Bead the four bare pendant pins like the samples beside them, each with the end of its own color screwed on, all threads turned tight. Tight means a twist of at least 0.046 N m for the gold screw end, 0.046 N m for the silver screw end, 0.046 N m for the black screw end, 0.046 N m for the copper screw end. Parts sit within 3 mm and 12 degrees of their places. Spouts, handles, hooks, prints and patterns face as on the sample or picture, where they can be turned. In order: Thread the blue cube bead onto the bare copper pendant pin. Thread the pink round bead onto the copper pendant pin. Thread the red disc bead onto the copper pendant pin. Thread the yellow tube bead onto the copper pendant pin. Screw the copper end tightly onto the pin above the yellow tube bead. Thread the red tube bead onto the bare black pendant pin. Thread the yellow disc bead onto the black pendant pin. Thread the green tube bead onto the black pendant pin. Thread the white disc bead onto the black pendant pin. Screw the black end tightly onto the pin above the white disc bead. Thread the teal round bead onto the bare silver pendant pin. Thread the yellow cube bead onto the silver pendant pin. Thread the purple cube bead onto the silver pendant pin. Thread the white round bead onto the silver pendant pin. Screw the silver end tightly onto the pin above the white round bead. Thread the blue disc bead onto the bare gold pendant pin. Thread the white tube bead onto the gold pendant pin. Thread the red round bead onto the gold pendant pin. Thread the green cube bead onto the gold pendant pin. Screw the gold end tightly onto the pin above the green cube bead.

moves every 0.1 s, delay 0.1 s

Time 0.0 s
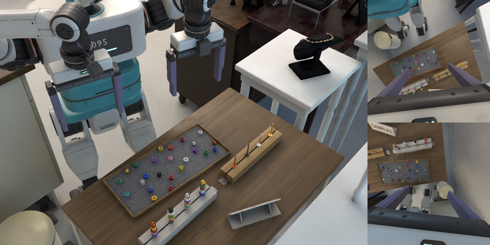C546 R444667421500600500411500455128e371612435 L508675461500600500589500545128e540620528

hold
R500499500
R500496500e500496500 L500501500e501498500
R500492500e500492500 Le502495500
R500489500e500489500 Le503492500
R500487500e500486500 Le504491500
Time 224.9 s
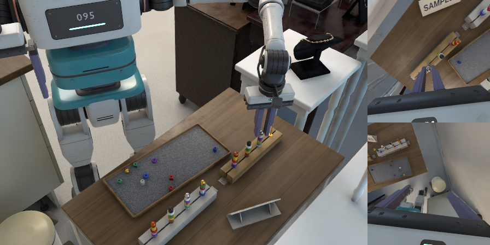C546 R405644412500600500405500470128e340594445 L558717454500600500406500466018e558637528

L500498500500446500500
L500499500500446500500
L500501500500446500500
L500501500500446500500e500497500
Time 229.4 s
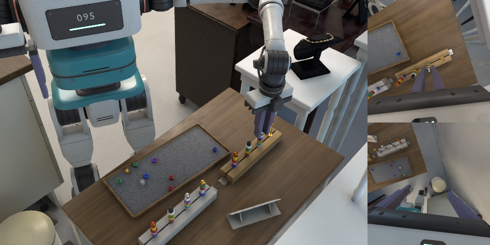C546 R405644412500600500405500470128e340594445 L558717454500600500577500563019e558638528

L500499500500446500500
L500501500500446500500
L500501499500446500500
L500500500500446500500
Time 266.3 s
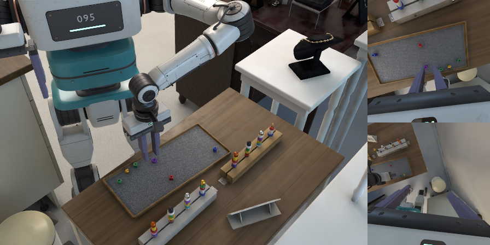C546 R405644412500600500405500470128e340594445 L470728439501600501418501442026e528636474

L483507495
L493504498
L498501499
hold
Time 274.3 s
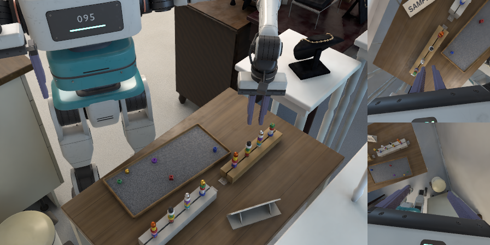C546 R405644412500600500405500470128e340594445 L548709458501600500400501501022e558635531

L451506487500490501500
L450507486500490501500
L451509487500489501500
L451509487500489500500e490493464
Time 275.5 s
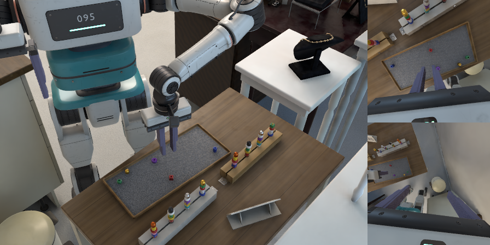C546 R405644412500600500405500470128e340593445 L482722439501600500411501455022e537632482

L454514487500490501500
L457513488499490500500
L462512490499490500500
L473509493499491501500
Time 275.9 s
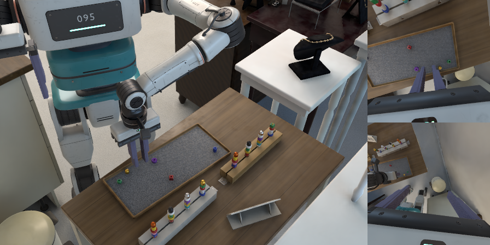C546 R405644412500600500405500470128e340594445 L463728434501600500419501441022e521636469

L484506496500494501500
L494503497
L499501499
L500500500499500500500
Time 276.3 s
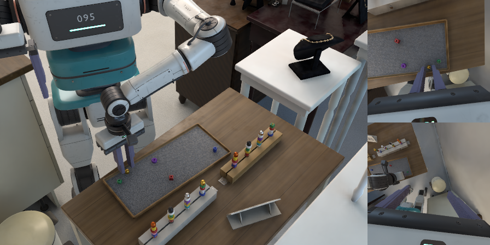C546 R405644412500600500405500470128e340594445 L456731432500600500424500435022e518638467

hold
hold
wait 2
L501502500
L501505500500501500500
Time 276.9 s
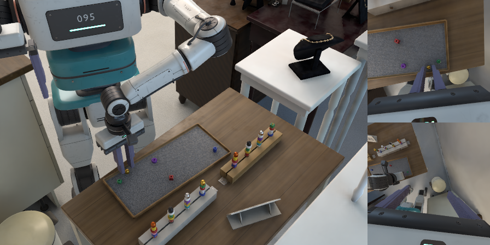C546 R405644412500600500405500470128e340594445 L456731432500600499424500435022e518638467

L500508500
L500510500500501500500
L500509500
L500507500
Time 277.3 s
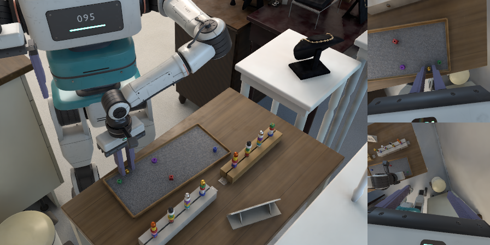C546 R405644412500600500405500470128e340594445 L457734432500600500423500436022e518640466

hold
hold
L500500500500500500486
hold
hold
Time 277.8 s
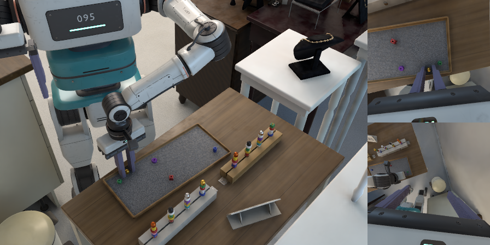C546 R405644412500600500405500470128e340594445 L457736432500600499423500436022e518641466

hold
hold
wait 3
L500497500
L500493500
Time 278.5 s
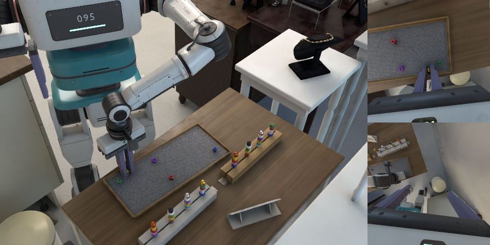C546 R405644412500600500405500470128e340594445 L457735432500600499423500436012e518641466

L501488501
L503484501
L511483503500496500500
L519484506501491500500
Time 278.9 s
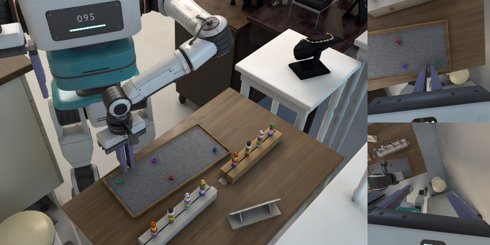C546 R405644412500600500405500470128e340594445 L459729433500600499424500435012e521637468

L526486507501486500500
L531487509500483500500
L534488510500482500500e526489522
L535490510501482500500e523490522
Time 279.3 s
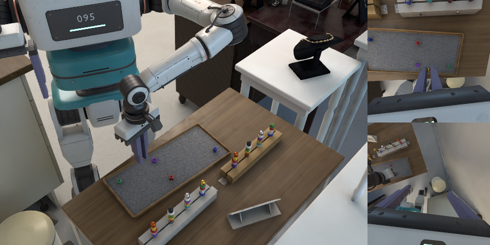C546 R405644412500600500405500470128e340594445 L472723437500600499443499418012e532632477

L534491510501482500500
L535491510500482499500
L535492510500482499500
L535493510501482500500
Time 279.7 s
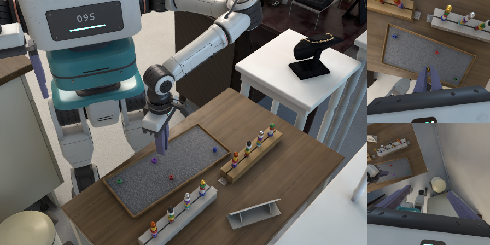C546 R405644412500600500405500470128e340594445 L488719441500600499468499405012e542630489

L535493510501482500500
L535493510500482500500
L535494510500482499500
L535494510501482499500
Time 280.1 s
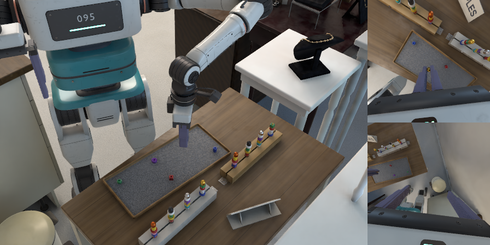C546 R405644412500600500405500470128e340594445 L503716446500600499496499400012e550630502

L535495510501482500500e512499528
L535495510500482500500e511500529
L535495510500482499500e509501527
L536495510500482499500
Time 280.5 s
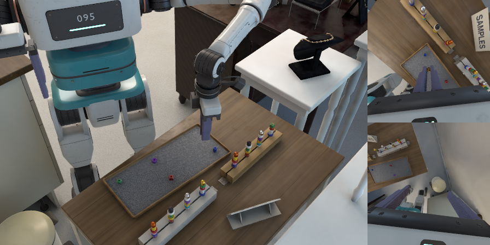C546 R405644412500600500405500470128e340594445 L519713450500600500524500403012e555631515

L536496510500482500500
L536496510500482500500
L535497510501483499500
L535497510501483499500
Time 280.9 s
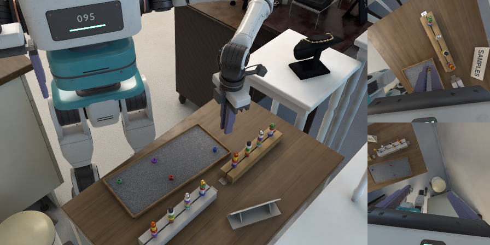C546 R405644412500600500405500470128e340594445 L535712455500600500550500413012e558633526

L536497510500482499500
L536498510500482500500
L536499510500482500500
L535499510500482499500
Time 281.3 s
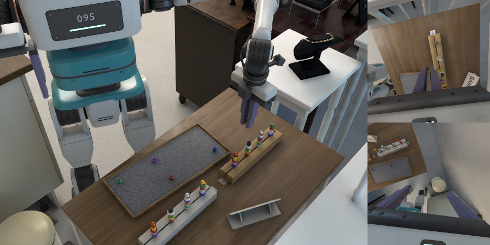C546 R405644412500600500405500470128e340594445 L551711460500600500572500430012e559636534

L534500510500482499500
L533502509500482500500e500501507
L528504507500482500500e500500504
L521505505500483499500e500502504
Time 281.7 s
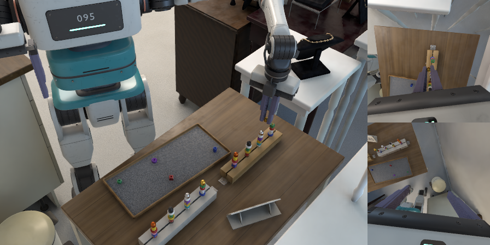C546 R405644412500600500405500470128e340594445 L565711464499600500588501453012e559637538

L513507504500486499500e500502502
L506506502500489500500
L502503501500494500500
hold
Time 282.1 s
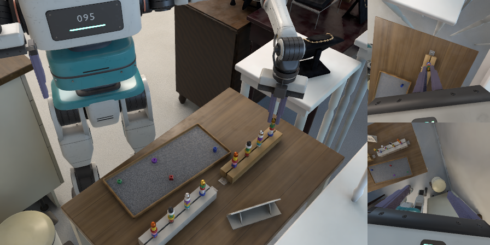C546 R405644412500600500405500470128e340594445 L569714465500600500595500469012e559638539

hold
L500501499
L500503499
L500504500
L500504500
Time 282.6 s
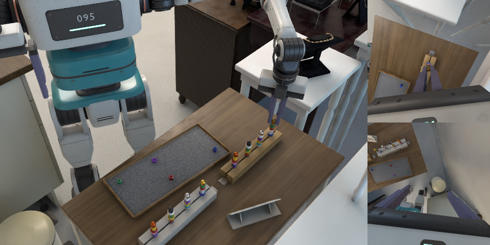C546 R405644412500600500405500470128e340594445 L569715465500600500595500469012e559638539

L499504500
L500503500500503500500
L500502500500522500500
L500502500500542500500
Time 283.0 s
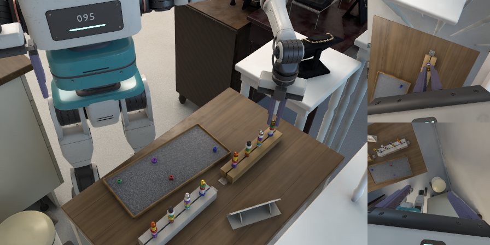C546 R405644412500600500405500470128e340594445 L569716465500600500593500462012e559638538

L500502500500551500500
L500502500500552500500
L500502500500552500500e500499499
L500502500500553500500
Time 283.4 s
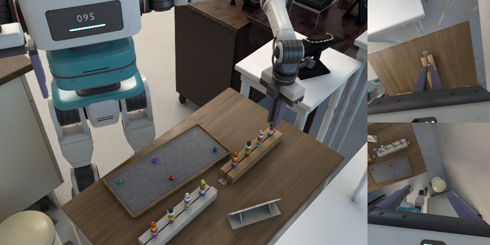C546 R405644412500600500405500470128e340593445 L569716465500600500541500409012e559639538

L500502500500553500500
L500502500500552500500
L500502500500552500500
L500502500500553500500e499497500
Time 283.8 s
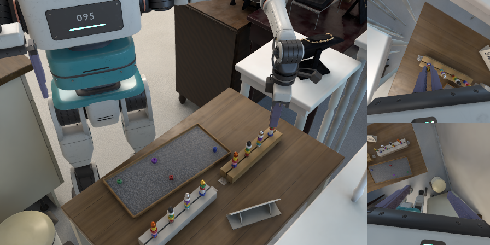C546 R405644412500600500405500470128e340593445 L569716465500600500463500407012e559639539

L500502500500553500500
L500502500500552500500
L500502500500552500500
L500502500500552500500
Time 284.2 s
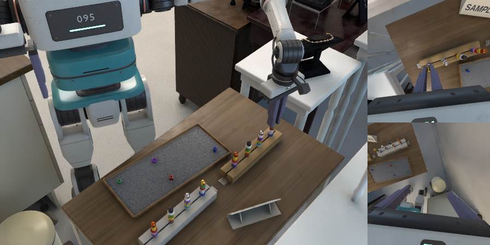C546 R405644412500600500405500470128e340594445 L569716465500600500408500461012e559639539

L500502500500553500500
L500502500500553500500
L500502500500552500500e500499499
L499502500500552500500
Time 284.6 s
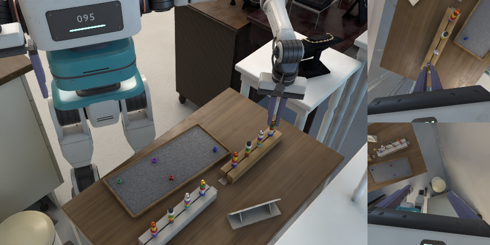C546 R405644412500600500405500470128e340594445 L569716465500600499408500540012e559639539

L499502500500552500500
L500502500501552500500
L500502500501553500500
L500502500500553500500e500499498
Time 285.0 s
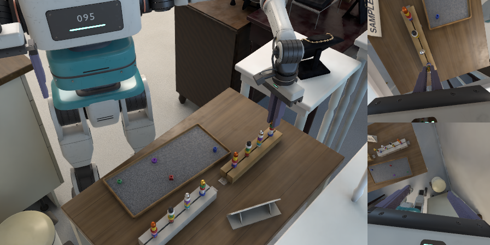C546 R405644412500600500405500470128e340594445 L569716465500600500464500593012e559639539

L500502500500552501500
L500502500500552500500
L500502500500552500500
L500502500500553500500
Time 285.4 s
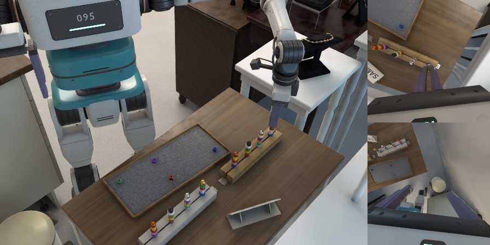C546 R405644412500600500405500470128e340594445 L569716465500600500542500591012e559639539

L500502500500553500500e499496499
L500502500500549500500
L500502500500530500500
L500502500500510500500
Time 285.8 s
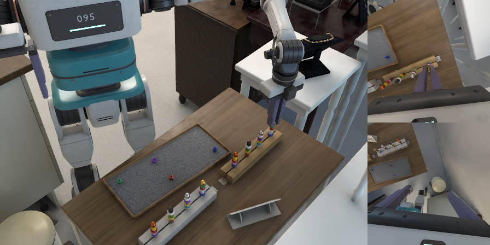C546 R405644412500600500405500470128e340594445 L569716465500600500592500539012e559639539

hold
hold
L500499500
L500497500
hold
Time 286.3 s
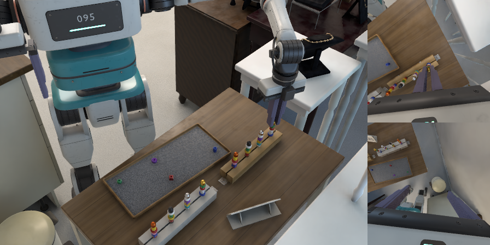C546 R405644412500600500405500470128e340594445 L569716465500600500593500536012e559639539

hold
L500498500500500500510
L500500500500496500507
L500500500500477500500
L500500500500457500500
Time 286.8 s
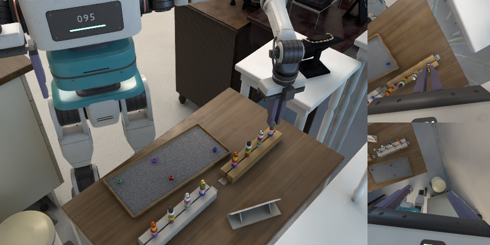C546 R405644412500600500405500470128e340594445 L569716465500600500590500543012e559639539

L500500500500448500500
L500500500500446500500
L499500500500446500500
L500501500500446500500
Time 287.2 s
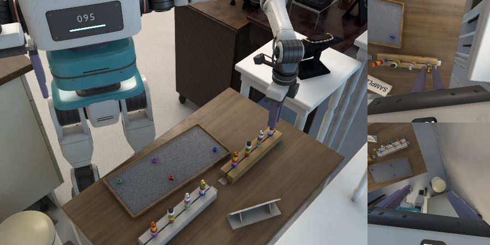C546 R405644412500600500405500470128e340594445 L569716465500600500533500594019e559639539

L500500500500446501500e500498498
L500500500500446501500
L500500500500446500500
L500501500500446500500
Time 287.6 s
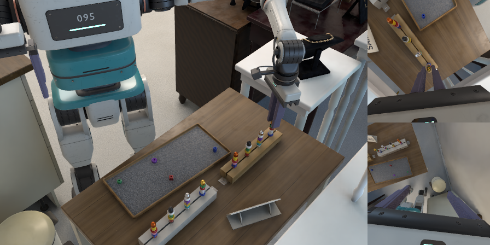C546 R405644412500600500405500470128e340594445 L569716465500600500452500588019e559639539

L500500500500446500500
L500500500500446500500e499496500
L500500500500446500500
L500499500500446500500
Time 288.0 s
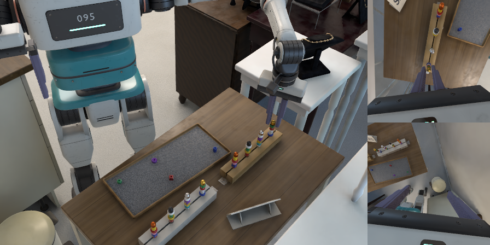C546 R405644412500600500405500470128e340594445 L569716465500600500403500524019e559638539

L500500501500446500500
L500500500500446500500
L500500500500446500500
L500500500500446500500
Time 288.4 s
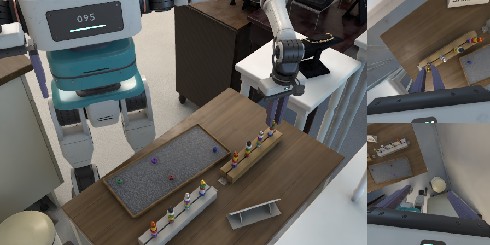C546 R405644412500600500405500470128e340594445 L569716465500600500417500444019e559639539

L500500500500446500500e500498499
L500500500500446500500
L500500500500446500500
L500500500500446500500
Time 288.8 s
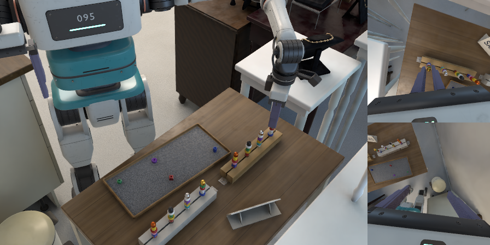C546 R405644412500600500405500470128e340594445 L569716465500600500485500401019e559639539

L500500500500446500500e500498497
L500500500500446500500
L500500500500446500500
L500501500500453500489
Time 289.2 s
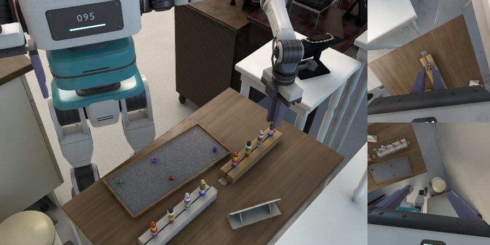C546 R405644412500600500405500470128e340593445 L569716465500600500563500423019e559639539

L500500500500492500500
L500500500500533500500
L500500500500551500500e499496499
L500500500501554500500
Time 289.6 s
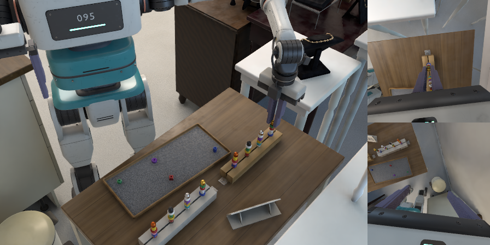C546 R405644412500600500405500470128e340594445 L569716465500600500558500419012e559638539

L500500500500554500500
L500500500500554500496
L500500500500554500500
L500500500500554500500
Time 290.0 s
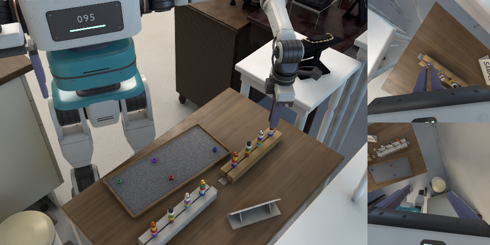C546 R405644412500600500405500470128e340594445 L569716465500600500479500402012e559639539

L500500500500554500500
L500500500500554500500e500498499
L500500500500554500500
L500500499500554500500
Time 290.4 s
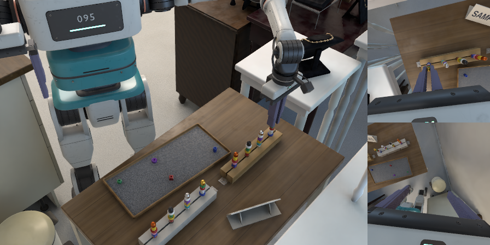C546 R405644412500600500405500470128e340593445 L569716465500600500413500450012e559639539

L500500499500554500500
L500500499500554500500
L500500500500554500500
L500500500500554500500e500499499
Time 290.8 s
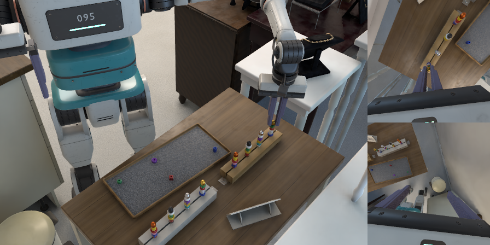C546 R405644412500600500405500470128e340594445 L569716465500600500405500530012e559639539

L500500500500554500500
L500500500500554500500
L499500500500554500500
L499500500500554500500e499497499
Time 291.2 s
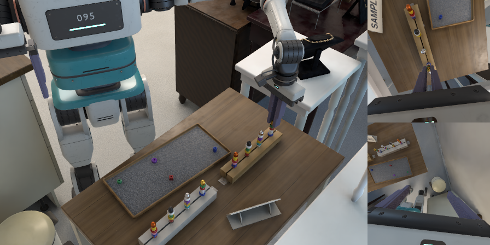C546 R405644412500600500405500470128e340593445 L569716465500600500458500591012e559639539

L499500500500554501500
L499500500500554501500
L499500500500554500500
L499500500500554500510
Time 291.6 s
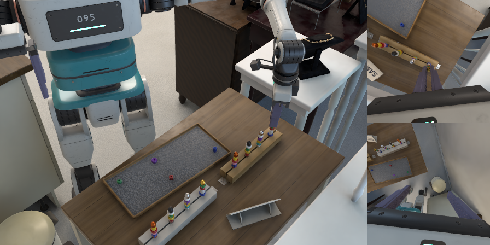C546 R405644412500600500405500470128e340594445 L569716465500600500539500592012e559639539

L500500500500554500507
L500500500500551500500
L500500500500531500500
L500500500500510500500
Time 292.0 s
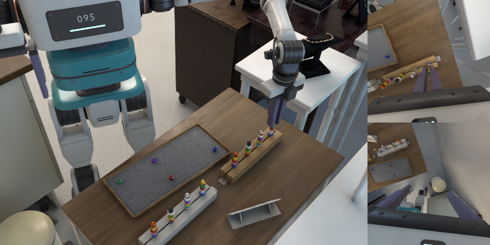C546 R405644412500600500405500470128e340594445 L569716465500600500592500539019e559640539

hold
hold
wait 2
L500500500500477500500e500497498
L500500500500454500500
